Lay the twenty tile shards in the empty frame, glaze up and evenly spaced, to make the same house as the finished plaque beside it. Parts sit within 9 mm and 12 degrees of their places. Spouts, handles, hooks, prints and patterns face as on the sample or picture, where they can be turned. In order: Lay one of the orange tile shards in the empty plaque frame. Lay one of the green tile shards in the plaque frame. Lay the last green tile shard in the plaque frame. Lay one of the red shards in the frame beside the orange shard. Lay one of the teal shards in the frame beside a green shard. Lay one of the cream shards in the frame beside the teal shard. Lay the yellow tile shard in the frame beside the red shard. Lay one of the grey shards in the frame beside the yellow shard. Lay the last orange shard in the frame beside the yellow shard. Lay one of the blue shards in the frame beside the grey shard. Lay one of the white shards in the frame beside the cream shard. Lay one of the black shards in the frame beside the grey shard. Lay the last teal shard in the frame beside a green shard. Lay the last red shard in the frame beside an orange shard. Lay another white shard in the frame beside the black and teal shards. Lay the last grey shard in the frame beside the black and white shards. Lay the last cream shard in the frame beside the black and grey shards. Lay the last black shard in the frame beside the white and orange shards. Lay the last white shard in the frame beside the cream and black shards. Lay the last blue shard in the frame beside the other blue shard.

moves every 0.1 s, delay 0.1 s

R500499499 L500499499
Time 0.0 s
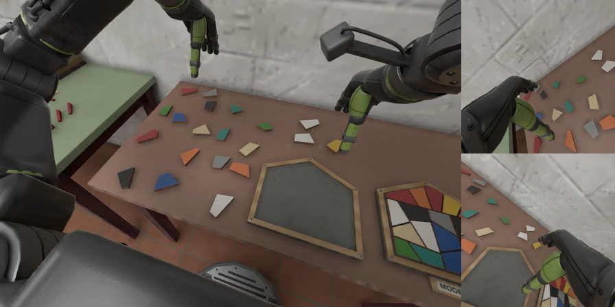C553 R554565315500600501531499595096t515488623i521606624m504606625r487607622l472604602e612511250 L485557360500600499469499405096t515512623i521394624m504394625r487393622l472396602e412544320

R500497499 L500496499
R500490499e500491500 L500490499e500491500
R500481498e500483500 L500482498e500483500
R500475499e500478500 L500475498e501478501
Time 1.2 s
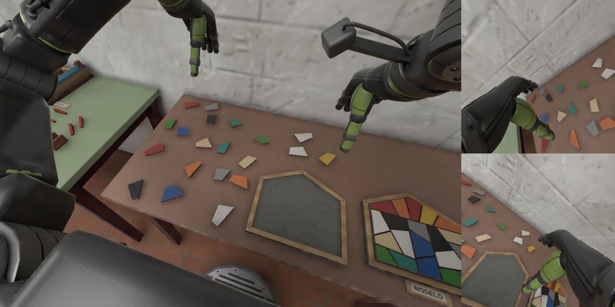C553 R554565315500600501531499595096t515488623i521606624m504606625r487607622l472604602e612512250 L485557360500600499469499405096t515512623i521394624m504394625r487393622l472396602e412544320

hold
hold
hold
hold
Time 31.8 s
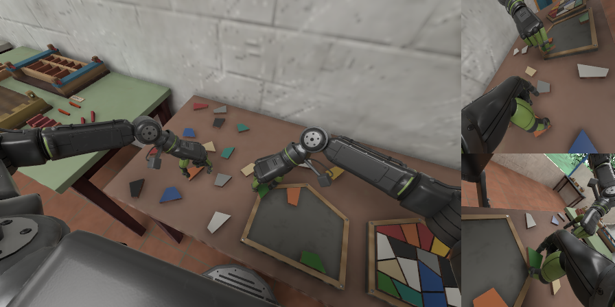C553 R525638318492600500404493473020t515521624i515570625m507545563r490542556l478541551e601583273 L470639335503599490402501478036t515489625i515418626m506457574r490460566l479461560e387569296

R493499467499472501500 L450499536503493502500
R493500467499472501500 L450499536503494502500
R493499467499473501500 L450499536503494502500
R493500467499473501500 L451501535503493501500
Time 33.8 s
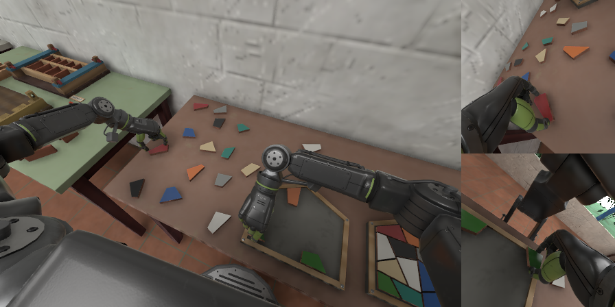C553 R518641289494599491457490410020t515521624i515570625m507545563r490542556l478541551e591585279 L427645368500600499408500460036t515489625i515418626m506457574r490460566l479461560e385569294

hold
R501501498500500499500 L500499499t500513500i500487500
R501505497499500498500 L500500499
R500507497499500498500 L501501499
R500507498 L501502499
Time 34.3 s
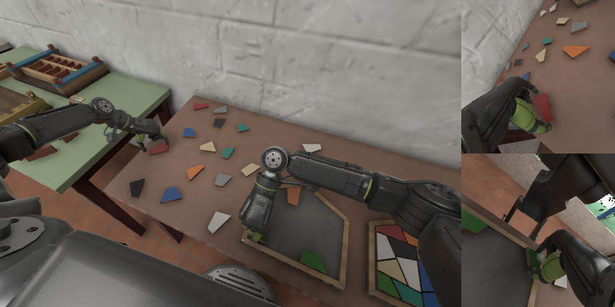C553 R519643288496599490457489410020t515521624i515570625m507545563r490542556l478541551e591586279 L427645368500600499408500460053t515499625i515406626m506457574r490460566l479461560e385569294

R500506498500500499500 L501502499
R501504498 L501501499
R501501499 L501501499
L501501499
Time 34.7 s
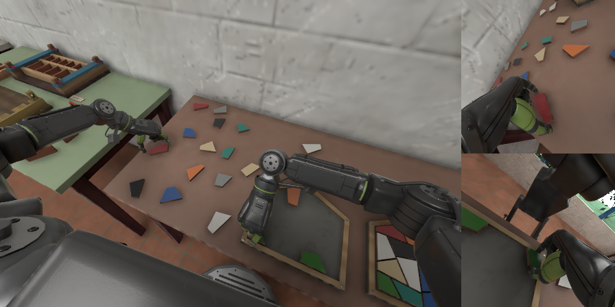C553 R519646288497599490457490410020t515521624i515570625m507545563r490542556l478541551e589587279 L427646368500600499408500460056t515502625i515405626m506457574r490460566l479461560e386570294

L501503498
R500499499 L501507498
L500508499
L500505499
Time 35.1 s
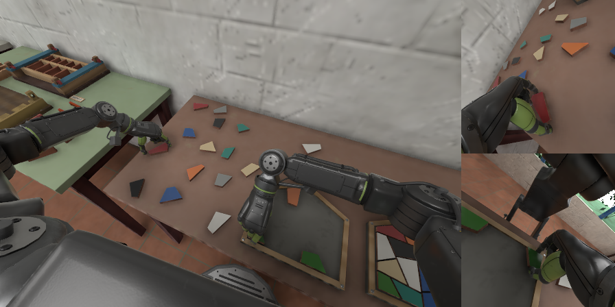C553 R519646288497599490457490410020t515521624i515570625m507545563r490542556l478541551e589587279 L428649368500600499408500460056t515502625i515405626m506457574r490460566l479461560e386571294

L501502499
hold
hold
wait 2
Rt500511498i502489498r500501500 Lt500496500i500504500
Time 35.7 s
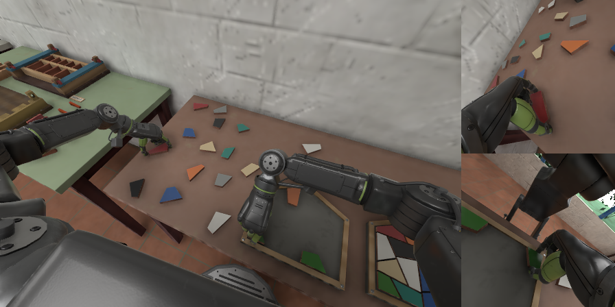C553 R519646288497599490457490410020t515521624i515570625m507545563r490542556l478541551e589587279 L428650368500600499408500460056t515502625i515405626m506457574r490460566l479461560e387572295

Rt500504499i501496499
Rt500499500i500501500r500499500 Lt500496500i500504500
Rt500497500i499503500r500499500 Lt500496500i500499500
Rt500496500i499504500
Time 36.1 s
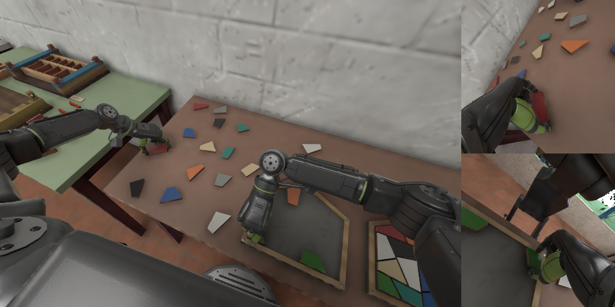C553 R519646288497599490457490410023t515520624i515571626m507545563r490542556l478541551e589587279 L428650368500600499408500460050t515498625i515409626m506457574r490460566l479461560e387572295

Ri500503500 Lt500498500i500503500
Rt500499500i500503500m500499503r500499502l500499501 Lt500493500i500509500m500500498r500499498l500499498
Rm500500506r500499504l501497503 Lt500488500i500515500m500500497r500500497l500500497
R501498499m500500506l501498505 L500497499t501486500m500500497l501500497
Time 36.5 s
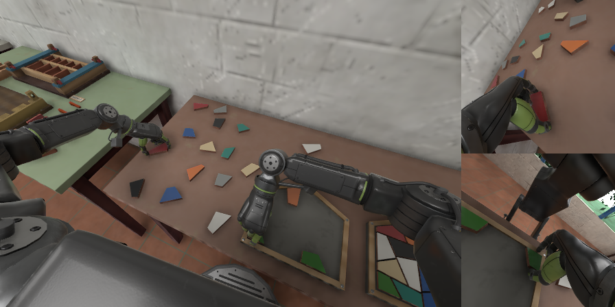C553 R519646288497599490457490410027t514517624i515575626m507544565r490541557l478541552e589587279 L428650368500600499408500460048t515496625i515410625m506457574r490460565l479461559e387572295

R501490499m500500506r500500506 L500490499t501484500i501515500m500500497r500500497l501500497
R501481499m500499505 L502482498500499499500m500500497r500500497
R505474499501502500500r500500504l500500502 L509475495m500500497l500500498
R511473501501504500500m500500502l500500502 L516473492500498500500m500500497r500500497l500500498
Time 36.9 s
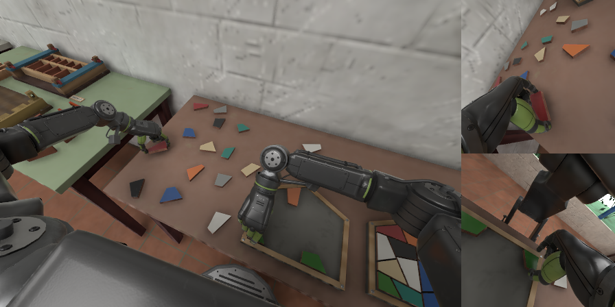C553 R519639288497600491456490411027t514518624i514576626m507543573r490540564l479539557e592584279 L429644367501600499409500459047t516495625i515410625m506457569r491460561l479461555e385569293

R520480504500508500500r500500502 L529480488500497500500e496489498
R527489507500511500500l500500502e525490488 L542489483499495499500t500485499m500500497r500499497l500499498e500493501
R533496509501513500500m500500501e527492483 L551495479498494499500
R536499509501514500500e528493479 L555498478499494499500m500500497r499499498l500499498
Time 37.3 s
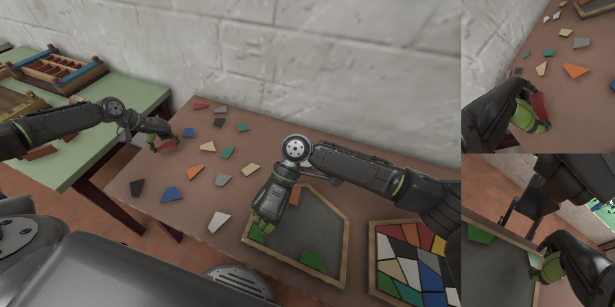C553 R528633291496600492445491417027t514518624i514576626m507544574r490540566l478539559e599581276 L442639362501600498411500454047t515495625i515410625m506457566r491459558l479460553e384565292

R537500510501515499500 L557499476499494498500
R537499510502515499500 L558498476499494498500
R537499510502515499500 L558498476499493498500t500485500m500499499r500499499l500499499
R536499510501515499500 L558499476498493498500
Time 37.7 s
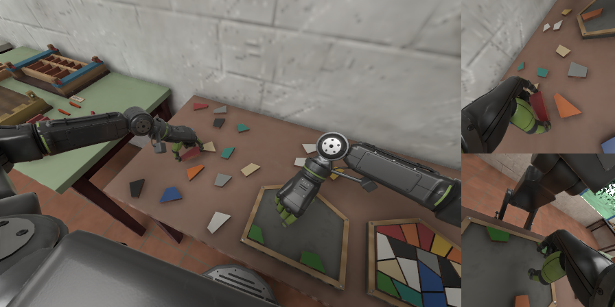C553 R544633296495600495428493431027t514518624i514576626m507543574r490540566l478539559e611578266 L467639352503600497415501447047t515495624i515410625m506457564r490459557l479459552e386567296

R536499510501515499500 L557499476498493498500
R537500510501515499500 L557498477499493498500m500499499r500498499
R537500510501515499500 L557498477499493498500
R536499510501515499500e512492483 L557498477499493498500e539525522
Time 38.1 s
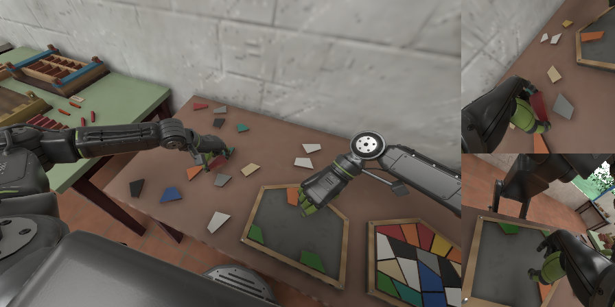C553 R560633301496600497414495449027t514518624i514576626m507543574r490540566l478539559e618576257 L492639342506600495421502438047t515495624i515410625m506455563r490457556l478458551e396576305

R536499510501515499500 L556499477500493499500e544525521
R536499510501515499500 L556499477500494499500e549526518
R536499510501515499500 L557498476499494498500e553526514
R536499510501515498500 L557498476499493498500e556524511
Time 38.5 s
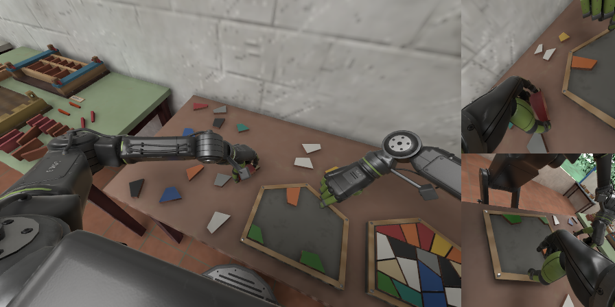C553 R575633306496600499405496470027t514518624i514576626m507543574r490540566l478539559e623573249 L516639332508599494427502431048t515495624i515410625m506455563r490457555l478458551e414587313

R536499510501515498500 L556499476499493498500e558522507
R535499510500515499500 L555499476499494498500e560519502
R535498510500515499500 L555500477500494498500e560516497
R534499511501514498500 L553501478500494498500e559513493
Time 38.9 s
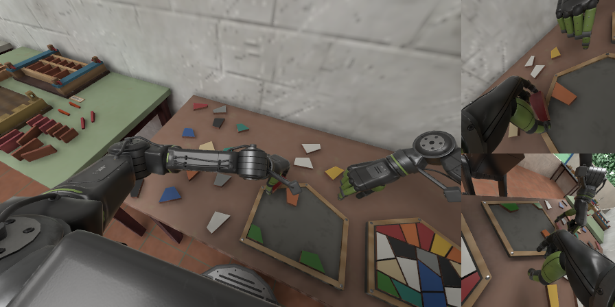C553 R591633311498600500400498493027t514518624i514576626m507543574r490540566l478539559e625572245 L541639322511599493435503424048t515495624i515410625m506455563r490457555l478458551e439597316

R531499510501513498500 L545503481500495498500e550510491
R526498508500511499500 L535505484500496498500
R517498505500508499500 L521504490
R509498503500505499500 L509502495500499499500
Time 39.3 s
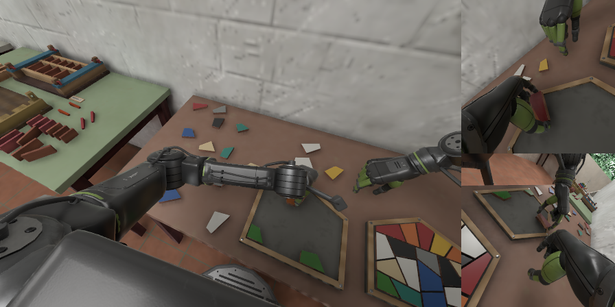C553 R604633315499600501401499511027t514518624i514576626m507543574r490540566l478539559e625571243 L559641315514599494440503420048t515495624i515410625m506455563r490457555l478458551e460601313

R503499501 Lt502485500
L499499499
L499499499500500500500
hold
